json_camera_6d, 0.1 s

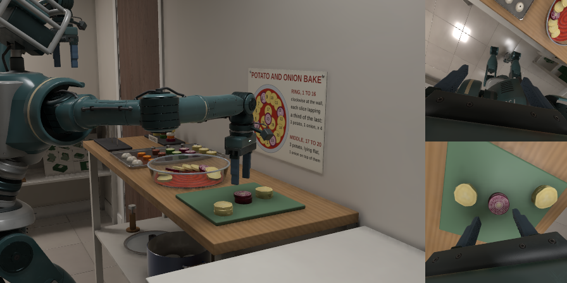R 79 100 1269, -1 98 19, -46 16 -88, 66. L -503 -266 1543, 0 98 19, 71 13 -69, 110. Base. Camera 420, 0 -98 -19
{"right": {"position": [0.079, 0.100, 1.269], "rotation": [0.890, 0.093, -0.446, -0.455, 0.164, -0.875], "gripper": 0.066}, "left": {"position": [-0.503, -0.266, 1.543], "rotation": [0.704, -0.137, 0.697, 0.710, 0.130, -0.692], "gripper": 0.110}, "base": [0.000, 0.000, 0.000]}

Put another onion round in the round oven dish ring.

{"right": {"position": [0.083, 0.108, 1.260], "rotation": [0.887, 0.086, -0.453, -0.461, 0.154, -0.874], "gripper": 0.066}, "left": {"position": [-0.503, -0.266, 1.543], "rotation": [0.704, -0.137, 0.697, 0.710, 0.131, -0.692], "gripper": 0.110}, "base": [0.000, 0.000, 0.000]}
